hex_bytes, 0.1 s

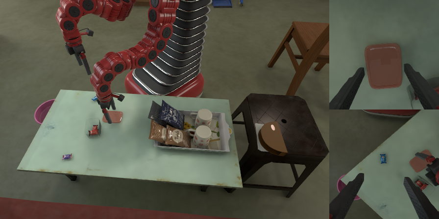R -391 638 751, -1 100 -1, 65 -1 -76, 80. L -278 844 616, 1 100 1, -8 1 -100, 80. Camera 870, 0 79 61, 100 0 0

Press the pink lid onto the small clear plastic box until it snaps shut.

8008008008008008000007F980280680080080000E
